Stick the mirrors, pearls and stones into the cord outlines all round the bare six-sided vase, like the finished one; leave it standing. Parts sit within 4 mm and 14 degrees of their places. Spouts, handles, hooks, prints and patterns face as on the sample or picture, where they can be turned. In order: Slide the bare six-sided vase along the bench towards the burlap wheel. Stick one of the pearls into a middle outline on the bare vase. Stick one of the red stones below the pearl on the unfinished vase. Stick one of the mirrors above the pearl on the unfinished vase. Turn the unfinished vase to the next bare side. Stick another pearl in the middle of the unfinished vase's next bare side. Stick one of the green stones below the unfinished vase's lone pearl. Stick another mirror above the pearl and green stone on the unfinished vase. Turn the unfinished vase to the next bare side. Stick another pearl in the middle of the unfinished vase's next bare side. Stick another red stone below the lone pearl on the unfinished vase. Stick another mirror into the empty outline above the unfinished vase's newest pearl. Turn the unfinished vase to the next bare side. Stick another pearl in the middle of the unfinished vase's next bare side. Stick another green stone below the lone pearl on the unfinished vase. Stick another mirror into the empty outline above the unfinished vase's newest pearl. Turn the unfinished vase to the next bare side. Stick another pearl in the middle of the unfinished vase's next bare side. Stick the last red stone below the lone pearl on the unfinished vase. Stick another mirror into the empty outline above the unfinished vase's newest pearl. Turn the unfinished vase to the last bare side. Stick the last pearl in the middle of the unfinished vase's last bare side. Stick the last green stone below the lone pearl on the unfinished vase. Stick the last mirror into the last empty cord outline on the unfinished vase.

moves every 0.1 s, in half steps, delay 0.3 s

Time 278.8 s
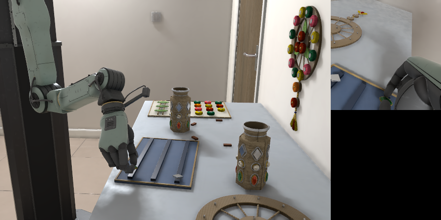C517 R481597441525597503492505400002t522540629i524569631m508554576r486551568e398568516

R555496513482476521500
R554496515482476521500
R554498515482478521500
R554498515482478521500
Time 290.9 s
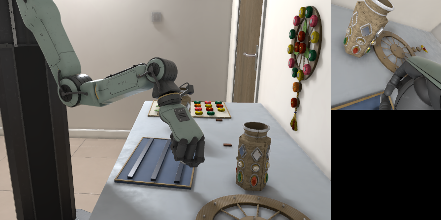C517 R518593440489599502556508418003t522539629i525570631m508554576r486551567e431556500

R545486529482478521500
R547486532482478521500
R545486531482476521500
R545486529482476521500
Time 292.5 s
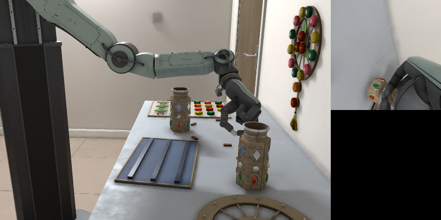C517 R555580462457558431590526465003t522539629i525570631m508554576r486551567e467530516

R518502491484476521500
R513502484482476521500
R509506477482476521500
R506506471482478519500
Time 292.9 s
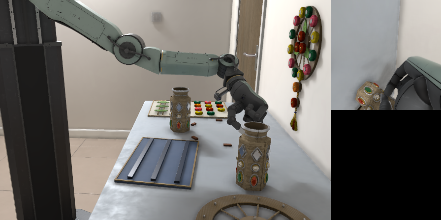C517 R561578460463538415590538478003t522539629i525570631m508554576r486551567e472523518

R501510464482478521500
R498512461484478521500
R495510462486480518500
R496508471489486512500
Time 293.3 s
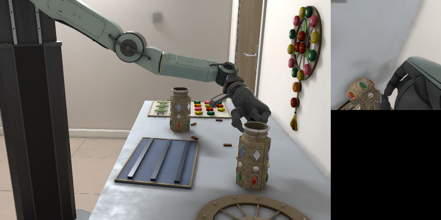C517 R562579454472522407586548486003t522539629i525570631m508554576r486551567e472523517

R497504485495492505500
hold
hold
hold
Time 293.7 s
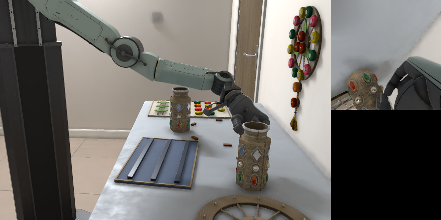C517 R562580448481513403583556491003t522539629i525570631m508554576r486551567e469527514

hold
R500500490
R500500480
R501500476
R500500480
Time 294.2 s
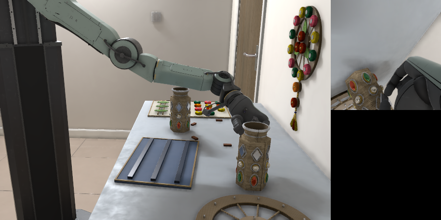C517 R562580448481513403583556491003t522539629i525570631m508554576r486551567e469528514

R499500485
R498500491
R499498496
R499500496
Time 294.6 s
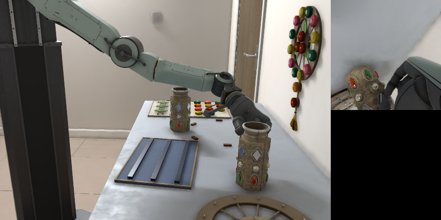C517 R562580443481513403583556491003t522539629i525570631m508554576r486551567e470526512

hold
Rt500506497i500496498
Rt500502499i500498499
Rt500499500i500501500
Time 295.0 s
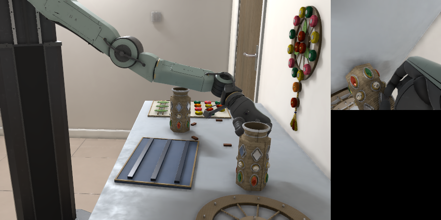C517 R562580442481513403583556491003t522539629i525570631m508554576r486551567e469526511

hold
Rt500498500i500501500
Rt500499500i500503500m500499505r500498504
Rt500501500m500499507r500497507
Rm500500507r500498507
Rm500500507r500499507
Rm499499506r500500505
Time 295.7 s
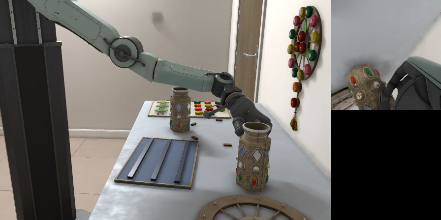C517 R562580442481513403583556491006t522538629i524572631m508553578r487550569e469526511

Rm499499505r500500504
R500498502t500498500i499502500
R501496515t500495500i499505500m500500501
R502488531t500492501i499508500
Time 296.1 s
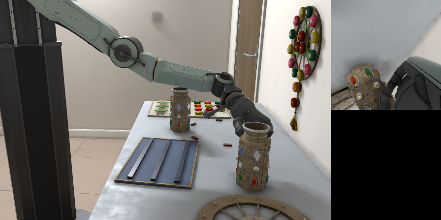C517 R562580442481513403583556491005t522539629i524573631m508552587r487548578e469526511

R504468550t500490501i499510500
R504448564t500490500i499510499
R504438570t499490501i498509501m500500501
R503440566498502500500
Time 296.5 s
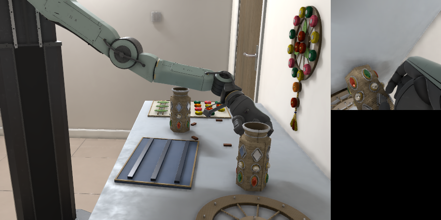C517 R562579447481513403583556491014t522533629i523580631m508552589r487548579e468529515

R502452549
R502470533
R501486516
hold
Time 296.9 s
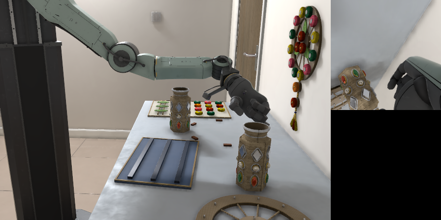C517 R563566461481513403583555491030t521522630i522590632m508552590r487548579e466532522

hold
hold
hold
hold
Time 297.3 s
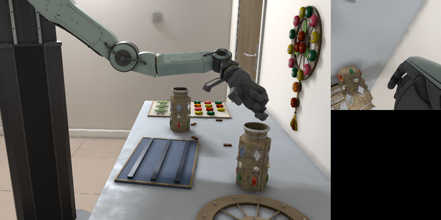C517 R564563464481512403583555491031t521522631i521591632m508552590r487548579e466531523

hold
hold
hold
hold
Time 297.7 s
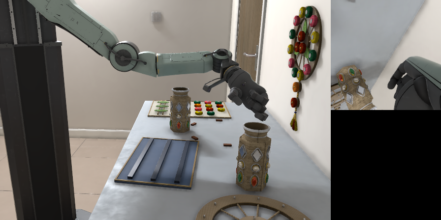C517 R564563464481512403583555490031t521522631i521591632m508552590r487548579e466531523

hold
hold
hold
hold
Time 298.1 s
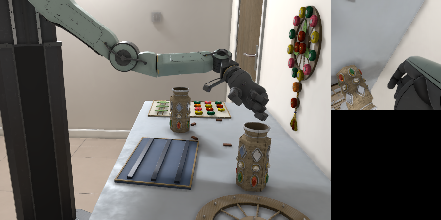C517 R564563464481512403583555490031t521522631i521591632m508552590r487548579e466531523

done
